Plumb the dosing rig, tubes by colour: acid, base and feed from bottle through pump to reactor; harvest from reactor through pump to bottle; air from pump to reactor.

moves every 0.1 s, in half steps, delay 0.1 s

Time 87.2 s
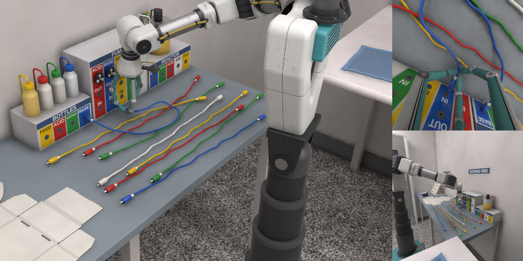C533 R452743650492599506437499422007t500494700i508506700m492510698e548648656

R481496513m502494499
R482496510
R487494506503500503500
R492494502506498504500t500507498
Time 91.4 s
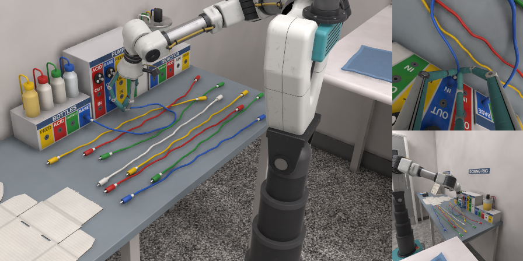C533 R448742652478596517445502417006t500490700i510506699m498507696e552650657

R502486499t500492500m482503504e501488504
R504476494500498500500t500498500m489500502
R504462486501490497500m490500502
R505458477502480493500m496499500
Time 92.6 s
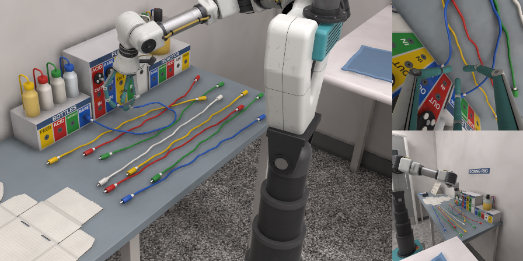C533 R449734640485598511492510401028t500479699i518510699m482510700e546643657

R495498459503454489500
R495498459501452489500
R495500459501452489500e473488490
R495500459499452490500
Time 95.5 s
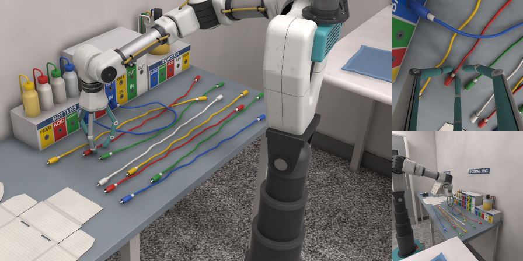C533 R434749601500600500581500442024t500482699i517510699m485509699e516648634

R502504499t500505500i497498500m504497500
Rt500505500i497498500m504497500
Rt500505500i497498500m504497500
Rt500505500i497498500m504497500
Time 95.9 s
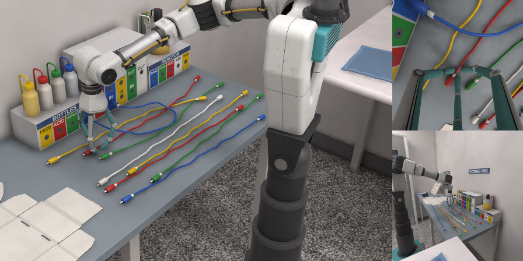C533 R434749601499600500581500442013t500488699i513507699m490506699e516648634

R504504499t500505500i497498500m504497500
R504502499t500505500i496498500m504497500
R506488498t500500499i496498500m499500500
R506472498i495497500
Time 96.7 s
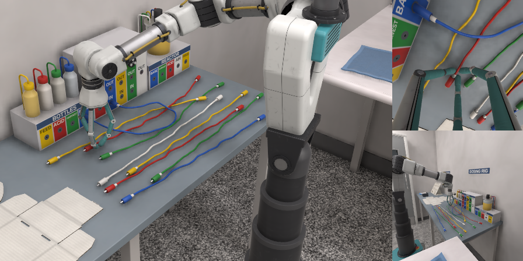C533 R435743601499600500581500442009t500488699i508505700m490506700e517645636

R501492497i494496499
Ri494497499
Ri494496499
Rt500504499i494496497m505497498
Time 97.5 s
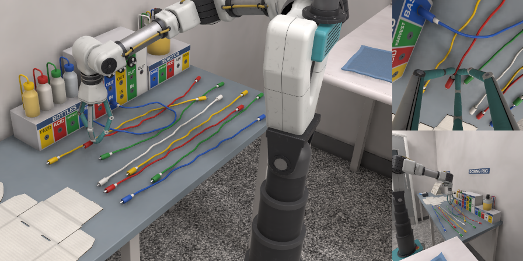C533 R435741601500600500581500442001t500488699i503502700m496504698e517644636

Rt500504499i493495497m502498499
hold
R501496497500502500500
R499494498500508500500m503497499
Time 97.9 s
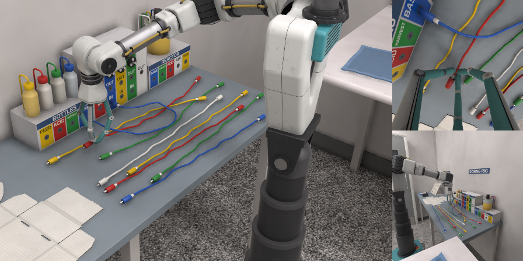C533 R435741601500600500581500442003t500487699i503502700m494504698e517644636

R497488497502518499500
R494484496503530501500e495492497
R492480494503540501500
R492478494501546504500
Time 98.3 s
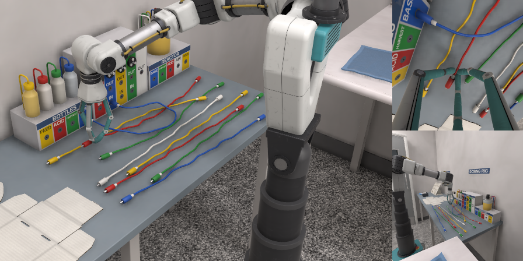C533 R434740601500600500574501433003t500487699i503502700m494504698e516643635

R492476496501548504500
R492476496501548504500
R492476496501548502500
R492478494501548502500
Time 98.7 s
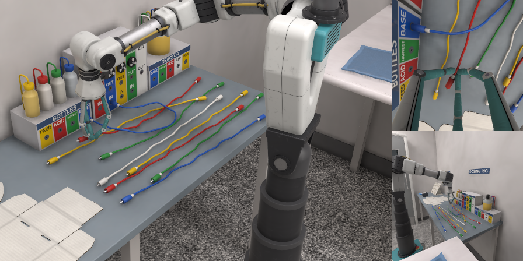C533 R432736601498600501550502414003t500487699i503502700m494504698e516643636

R490480495501548504500
R489484493501548504500
R489488493501548504500e494500494
R487494494501548504500e492504490
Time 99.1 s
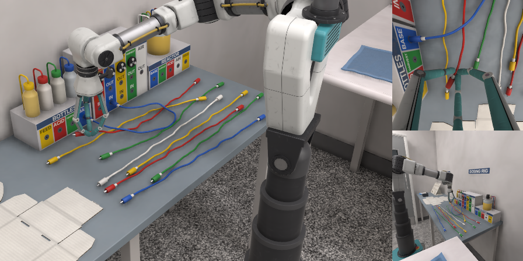C533 R430734600497600502528503404003t500487699i503502700m494504698e515643635

R487496494501548504500e495504491
R487498494499548504500e495506491
R488500496499548504500
R488504496499548504500
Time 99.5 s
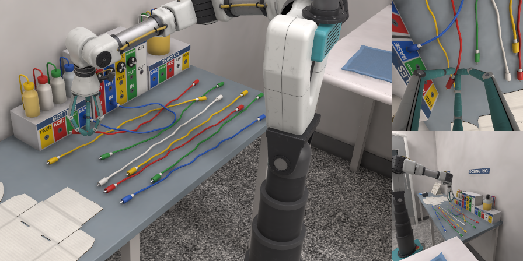C533 R428733600495600504501504400003t500487699i503502700m494504698e514644633

R488508496499548504500
R489512493499548504500
R490514495500548506500
R490516495500548506500
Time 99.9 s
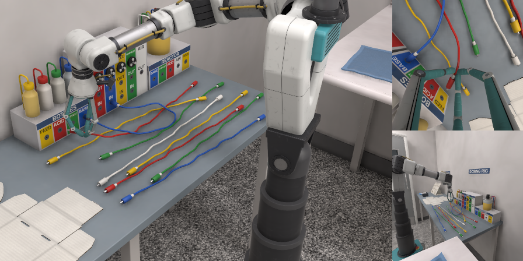C533 R426735599494600505470503405003t500487699i503502700m494504698e514647631

R491516497500548506500
R490516495497548505500
R485518501497542505500
R477524507499532504500
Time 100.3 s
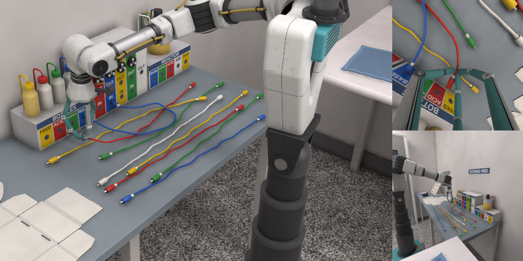C533 R424738599492600506448501414003t500487699i503502700m494504698e513650629

R475526513499522503500
R475524514501512502500
R481516513
hold
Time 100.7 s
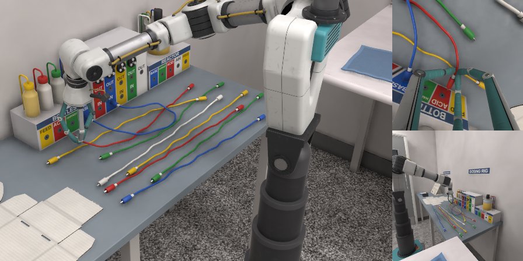C533 R420742601492599506438500422003t500487699i503502700m494504698e511652625

hold
hold
hold
hold
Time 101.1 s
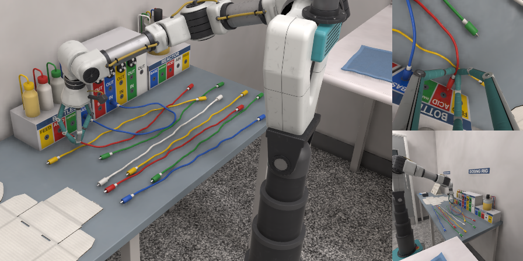C533 R419743602491599506438499422003t500487699i503502700m494504698e511652625

R495496504500502500500
R488496508
R483496512
R481498513502502499500
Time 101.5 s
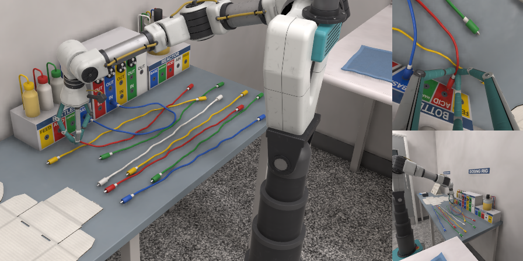C533 R417743604492599506437499422003t500487699i503502700m494504698e510652624

R481496513
R483496512
R488494508
R493494504503498503500
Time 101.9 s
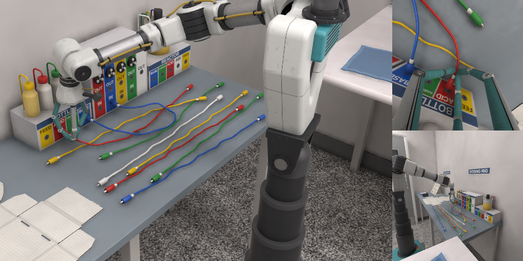C533 R415743606492599507437500423003t500487699i503502700m494504698e508652621

R494490502506494506500t500506498i492495496m504496498e502492508
R497490499509490510500t500507498i490494496m506496498e507492516
R499488496513486513500t500508498i488494495m507495497
R500488494513484515500t500509497i487493494m508494496
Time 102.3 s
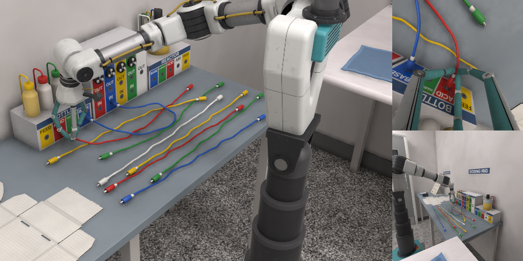C533 R414742606487599511441501419002t500488699i503502700m496504698e509651623

R499490496510488511500t500510496i485492493m509493496
Rt500511496i484491492m510493495
hold
hold
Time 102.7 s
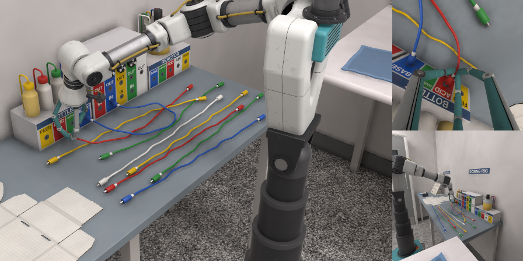C533 R414741605483598513445502417001t500488699i503501700m496504698e511651626

R499496503i484491493
hold
R496496506t500520493i474486487m520487490
R493496511t500530486i462478476m532480480
R489496516t500533484i458476472m536478477
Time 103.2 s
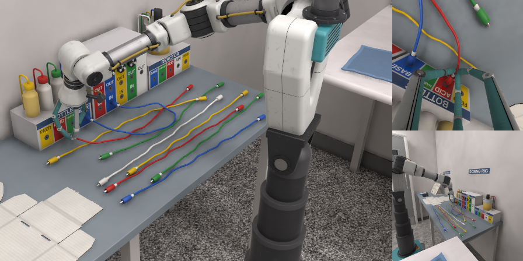C533 R414741605483598513445501417000t500488699i503501700m497503697e511651626

R487496519503500501500t500533484
R483494520
R483494520
R482492521
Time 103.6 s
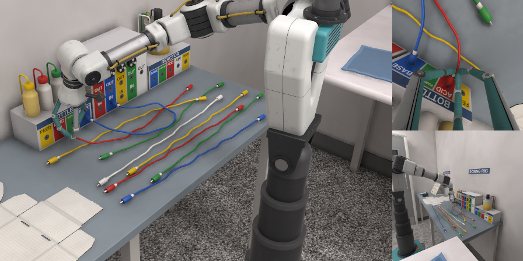C533 R413741606483598513445502417000t500489698i503501699m499503696e510651625

hold
hold
hold
Rm533479480
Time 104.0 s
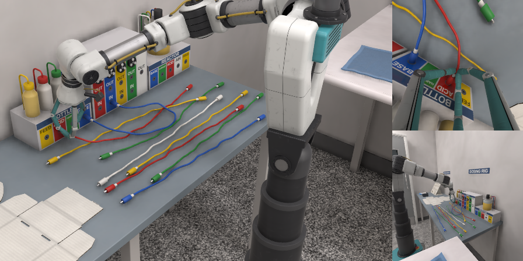C533 R412741607483598513445502417000t500489698i503501700m499503696e510650624

hold
R490494514t500530487i461478476m530481483
R496496506t500523491i469483483m522485489
R504496499t500518493i474486487m516488492
R506498494t500515495i478488490m513490495
R508498491t500513496i481490491m510492496
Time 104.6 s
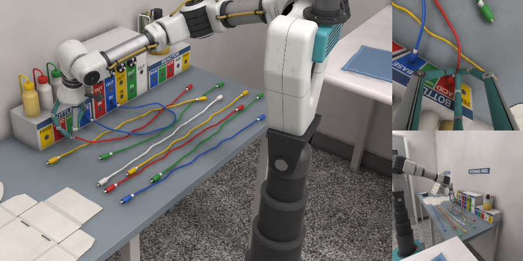C533 R413741607483598514445502417000t500488699i504501700m498502696e511651625

Rt500507498i489494496m503497500
Rt500507498
Rt500505499i492496497m501498500
Rt500505499i493496497m502498500
hold
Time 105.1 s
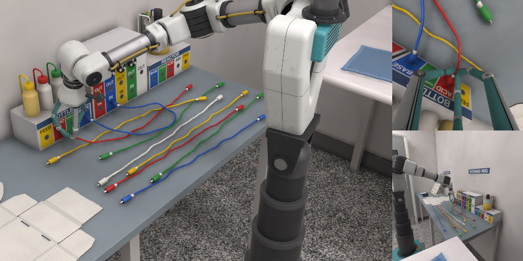C533 R413741606482597514445502417002t500487700i503502700m495503698e511651626

hold
Rt500504498i494497497m502498499
R501498497t500499499i502501498m496502500
Rt500494500i511506499m490505501
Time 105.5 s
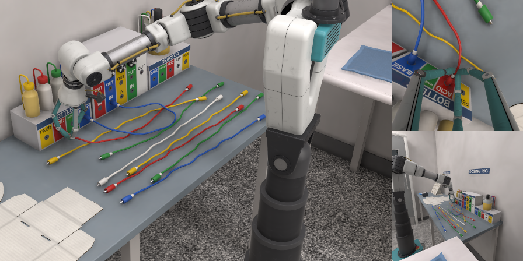C533 R413741606482597514445502417006t500487699i504504699m492505699e511651626

R501496497t500493501i514507500m489506501
R504486499t500494500i513507500
R509476503498502501500i506503500
R526468517496510501500
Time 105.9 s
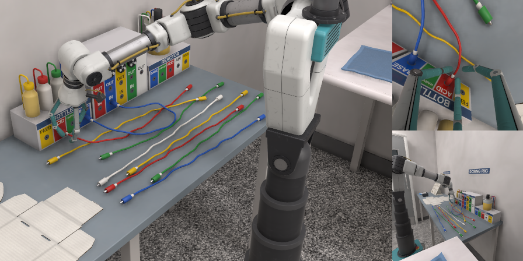C533 R414739606482597514444502417028t500480699i518510699m483510700e511650626

R547464533494520500500
R568468554491532499500e553488567
R582476570489540499500i499500500e567492575
R589484580489544499500e580496577
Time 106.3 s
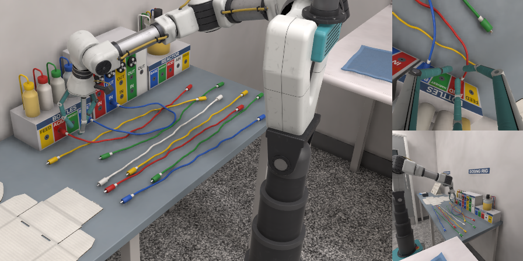C533 R423735614484598512433498426028t500479699i518510699m483510700e520649637

R593490585489546499500e585500573
R593492585489546497500e585498567
R593494585489546497500
R593494585489548497500
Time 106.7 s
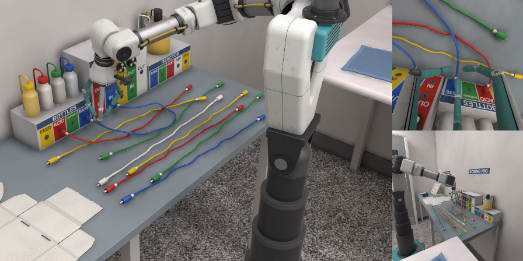C533 R440734630488599509414494449028t500479699i517510699m483510700e534648649

R593498585491548497500
R593498585491548497500
R593500585492546496500
R593502585492546496500e584486538
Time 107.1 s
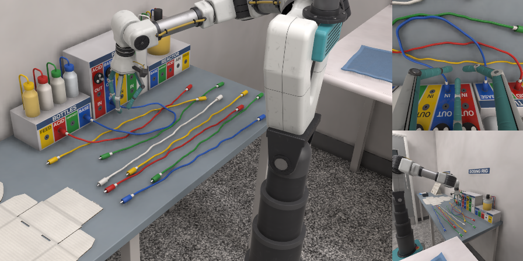C533 R454734643491599507404493472028t500479699i517510699m483510700e549648657

R595506585492546494500
R594506587492548494500
R593510585492548494500
R593510585492548496500
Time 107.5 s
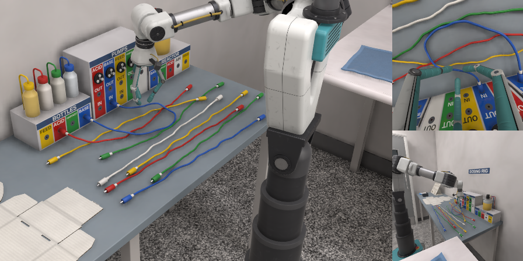C533 R471736659496600503400496502028t500479699i517510699m483510700e563646662

R593510585494546496500
R591510584494546496500
R587510579496544495500
R572508565496536495500
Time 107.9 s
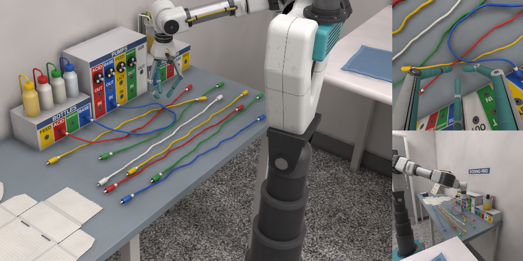C533 R486738673499600501404498528028t500479699i517510699m483510700e576644664

R555506547496526495500
R532500527499516496500e516490503
R514498512
hold
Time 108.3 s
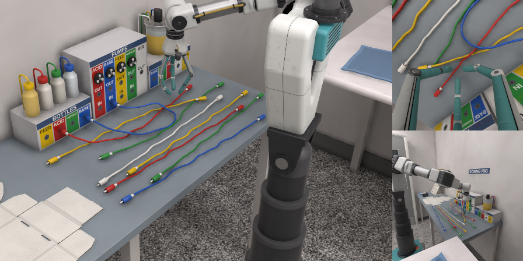C533 R492739678501600500407501537028t500479699i517510699m483510700e580642665

hold
hold
R509504516
R518510536501500502500
R531520568
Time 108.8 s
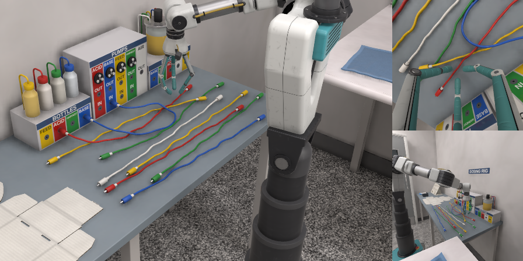C533 R493740680501600500407501537028t500479699i517510699m483510700e580642665

R537526587501502502500
R536534583
R529536562
R518534534
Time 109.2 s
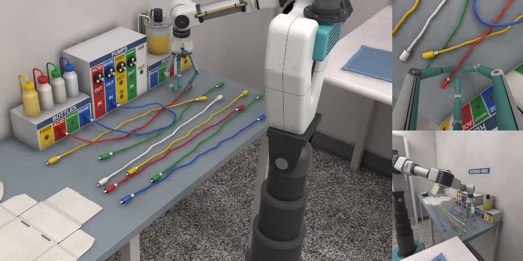C533 R498745692500600500407500537028t500479699i517510699m483510700e581643665

R509526516t500502500i498499500m503498500
R504516505t500504500i496498500m505497500
R502508499i496498500
Rt500504500i496497500m504498500
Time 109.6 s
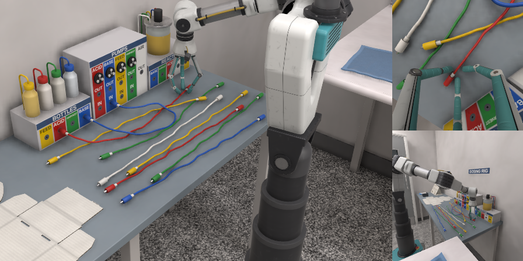C533 R499749696500600500407500538021t500482699i515509699m486508699e581645665

Rt500504500i496497500m504498500
Rt500504500m504498500
Rt500504500i496498500m504498500
Rt500504500i496498500m504498500
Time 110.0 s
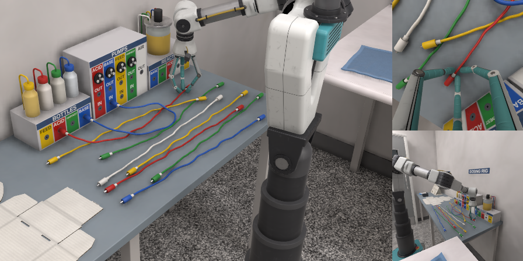C533 R499749696500600500407500538011t500487699i510506699m490506699e581645665

Rt500504500m504498500
R501488496t500505500i496497500m500499500
R501472496t500500499i496497500m499500500
R501456496t500499500i495497500
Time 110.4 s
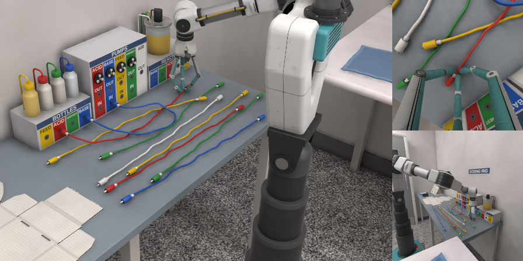C533 R499749696500600500407500538009t500489700i509506700m491506700e581644665

R501448496i494496500
R503460497i494496499
R501476497i493496499
Rt500504499i495497498m502498499
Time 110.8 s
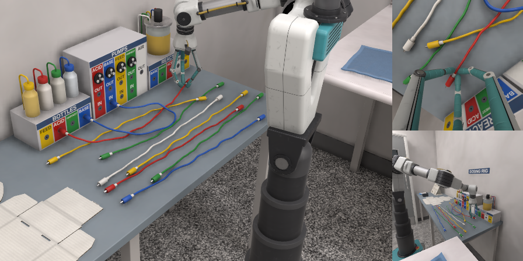C533 R499742696500600500407500537007t500486700i504503701m491506699e583642665

Rt500508497i491494495m507495497
Ri492495496
Rm505496498
Rt500506498
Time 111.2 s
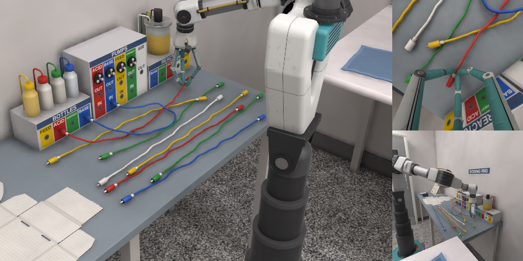C533 R499741696500600500407500538003t500488699i503503700m494505698e583642665

hold
hold
R494490487501494502500e495490504
R484480476501486502500e494492502
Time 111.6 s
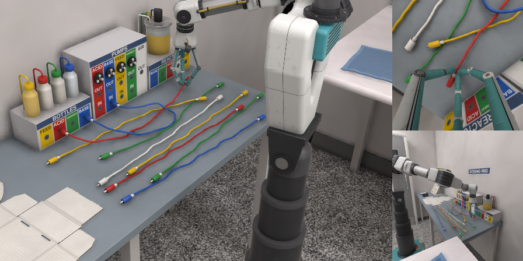C533 R499741695500600500407500537003t500488699i503503700m494505698e583642666

R469464457501476502500e492488502
R458452442503466501500
R448444431503458501500
R444442424503456501500
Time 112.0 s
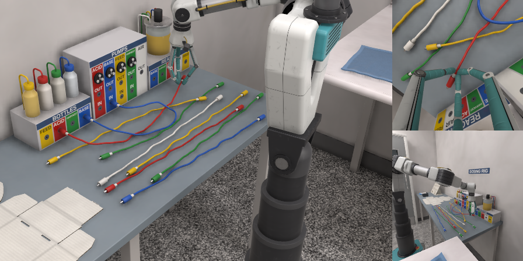C533 R494736689499600501403498524003t500488699i503503700m494505698e581640666

R440444421503454503500
R440450419503454503500
R438462419503452503500
R437476417503452501500
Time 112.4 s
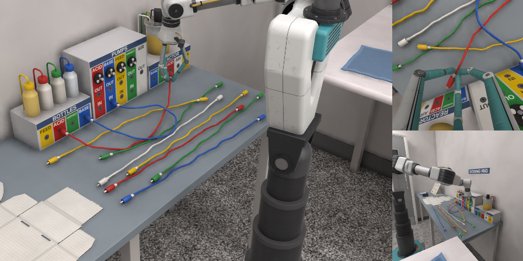C533 R484728677497600502400497498003t500488699i503503700m494505698e576639666

R435486416503452501500
R437494416504454501500e444508489
R437498416505454503500e441508488
R437504417505454503500
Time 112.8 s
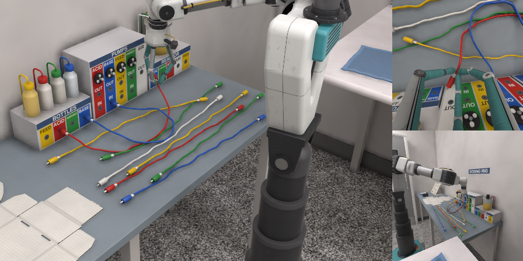C533 R472726662495600503405497468003t500488699i503502700m495505698e566641664

R437512417505454503500
R437522417504454501500
R437532417504454501500
R438538419504454501500
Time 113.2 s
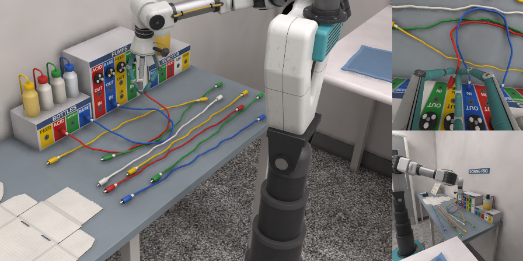C533 R461729649494600504417497444003t500488699i503502700m495505698e556644660

R439544423506454500500
R442548431507456502500
R446550450505466503500
R451548472503476501500e452518469
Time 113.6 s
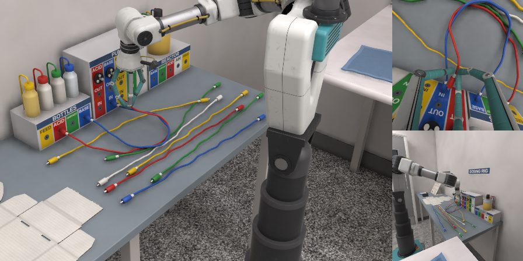C533 R451737638492600506434499425003t500488699i503502700m495505698e545649654

R461538492503486501500
R472526503
R485512505
hold
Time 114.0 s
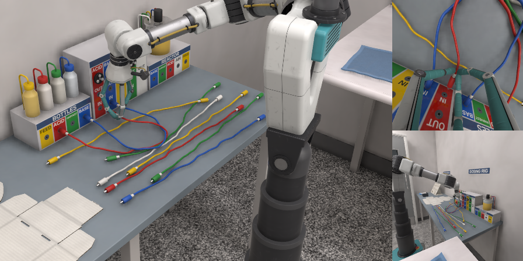C533 R446742637492599506438500421003t500488699i503502700m495505698e539650651

hold
hold
R501498497
hold
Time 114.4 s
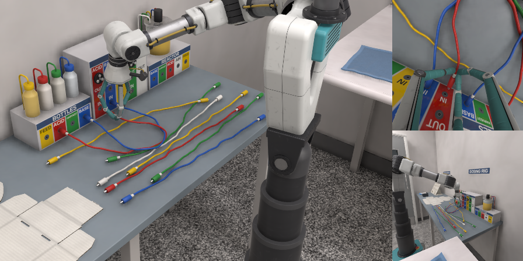C533 R445743638491599506438500421003t500488699i503502700m495505698e539651651

R499498498
R492498502500504500500
R485498505500508500500
R480498509
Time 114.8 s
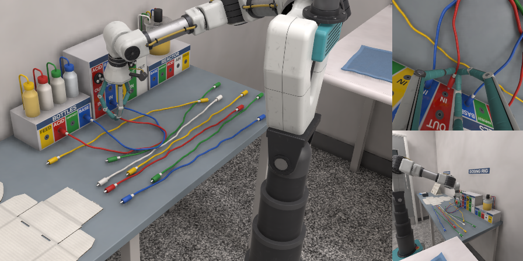C533 R444743638492599506437499423003t500488699i503502700m495505698e538651650

R478498511
R481496513
R483496512
R488494508501498502500
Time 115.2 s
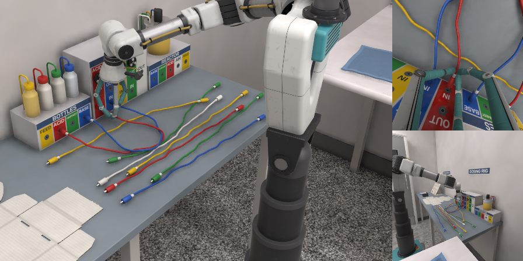C533 R441743640492599506436499423003t500488699i503502700m495505698e536651649

R493494504504498505500
R496490499509494510500t500507498m504496498
R497488497515490514500t500508498i490494496m505495498
R498486494518484517500t500509497i489493495m506494497
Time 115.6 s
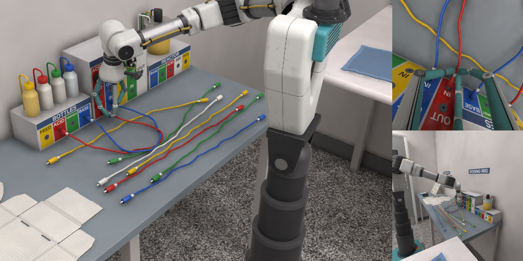C533 R440743641488599510438500422003t500488700i503502700m495505698e537651650

R499486492519482519500t500511496i487493494m508493496
R500488494514486517500t500512496i486492493m509493496
Rt500513496i485491493m510492496
hold
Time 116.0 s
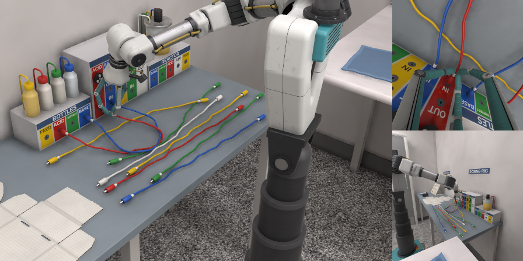C533 R440741640479596516444502417002t500488699i503502700m495504698e542652652

R496496499
hold
hold
R493496504t500521492i475486487m520487490
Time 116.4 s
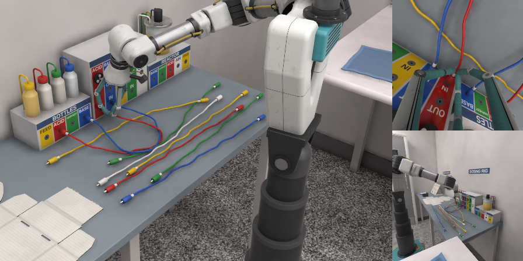C533 R440741640478596516444501417002t500488700i503502700m495504698e542652652

R490496508t500531486i463478476m533480480
R487494511t500534484i459476473m536478477
R483492512t500534484
R479490513
